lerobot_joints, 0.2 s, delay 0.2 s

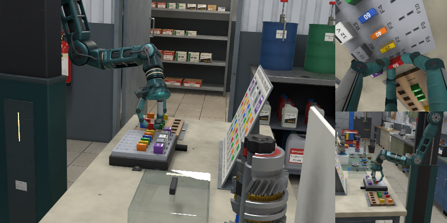R joints 91 10 91 -29 -73 -131, 22 -409 81, 0 -1 -100, 74 67 0, 18, tips 0 -11 152, 25 15 151, -10 6 152. Torso joints 812. Base. Camera -1278 -896 480, 92 31 -25, 33 -94 5
{"j1.pos": 91.0, "j2.pos": 10.4, "j3.pos": 90.6, "j4.pos": -29.3, "j5.pos": -73.0, "j6.pos": -131.2, "grip.pos": 12, "thumb_x.pos": 0.0, "thumb_y.pos": -11.5, "thumb_z.pos": 151.7, "index_x.pos": 25.4, "index_y.pos": 14.6, "index_z.pos": 151.5, "middle_x.pos": -9.5, "middle_y.pos": 5.5, "middle_z.pos": 152.2, "t1.pos": 811.6, "forward.pos": 0.0, "left.pos": 0.0, "turn_left.pos": 0.0}

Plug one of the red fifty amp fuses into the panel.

{"j1.pos": 91.3, "j2.pos": 9.0, "j3.pos": 90.4, "j4.pos": -29.0, "j5.pos": -69.7, "j6.pos": -131.0, "grip.pos": 2, "thumb_x.pos": 0.0, "thumb_y.pos": 5.3, "thumb_z.pos": 142.6, "index_x.pos": 8.1, "index_y.pos": 3.5, "index_z.pos": 143.4, "middle_x.pos": 9.5, "middle_y.pos": -9.5, "middle_z.pos": 138.2, "t1.pos": 811.6, "forward.pos": 0.0, "left.pos": 0.0, "turn_left.pos": 0.0}
